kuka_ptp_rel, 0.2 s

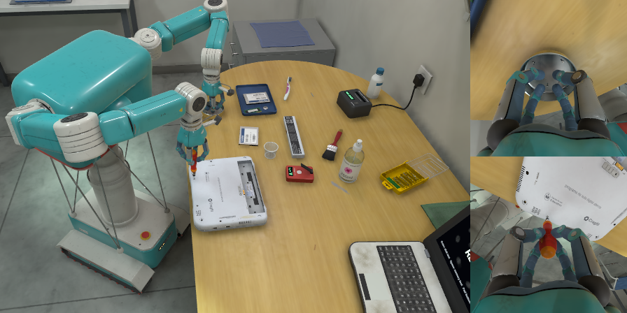R joints 117 43 -88 92 113 -84 144, 471 -77 878, 0 -1 -100, 29 -96 1, 17, tips 0 -16 122, 14 0 122, 0 15 122, -16 0 122. L joints 81 87 -70 140 -85 81 16, 333 292 775, 0 0 -100, 58 -82 0, 22, tips 0 17 123, 17 0 123, 0 -18 124, -17 0 123. Torso joints 251. Base. Camera 921 -764 1674, -30 65 -69, 90 44 3

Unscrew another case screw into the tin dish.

R: PTP_REL {A1 -0.21, A2 -0.02, A3 -0.07, A4 0.26, A5 -0.22, A6 0.24, A7 0.19}
R: GRIP(1.9)
R: SET_thumb({thumb_x 0.0, thumb_y -0.2, thumb_z 1.1})
R: SET_middle({middle_x 0.0, middle_y -3.8, middle_z -4.9})
L: GRIP(21.2)
